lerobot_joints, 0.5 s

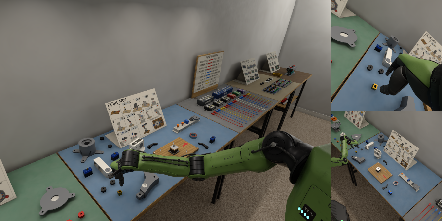R joints 28 38 75 -90 59, 531 -540 94, -4 -2 -100, 28 -96 1, 21, tips 15 21 125, 15 72 126, 6 44 74, -10 40 66. Torso joints 712. Base. Camera 606 158 826, -34 -82 -46, -94 35 6
{"j1.pos": 28.1, "j2.pos": 37.9, "j3.pos": 75.4, "j4.pos": -90.1, "j5.pos": 58.7, "grip.pos": 22, "thumb_x.pos": 14.6, "thumb_y.pos": 21.5, "thumb_z.pos": 124.9, "index_x.pos": 14.9, "index_y.pos": 71.7, "index_z.pos": 125.8, "middle_x.pos": 6.4, "middle_y.pos": 43.6, "middle_z.pos": 74.3, "ring_x.pos": -10.0, "ring_y.pos": 40.3, "ring_z.pos": 66.0, "t1.pos": 712.2, "forward.pos": 0.0, "left.pos": 0.0, "turn_left.pos": 0.0}

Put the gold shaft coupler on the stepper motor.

{"j1.pos": 24.0, "j2.pos": 35.3, "j3.pos": 67.7, "j4.pos": -76.3, "j5.pos": 59.4, "grip.pos": 22, "thumb_x.pos": 14.7, "thumb_y.pos": 21.2, "thumb_z.pos": 124.9, "index_x.pos": 14.8, "index_y.pos": 71.8, "index_z.pos": 125.8, "middle_x.pos": 6.4, "middle_y.pos": 43.6, "middle_z.pos": 74.4, "ring_x.pos": -10.0, "ring_y.pos": 40.2, "ring_z.pos": 65.5, "t1.pos": 712.2, "forward.pos": 0.0, "left.pos": 0.0, "turn_left.pos": 0.0}
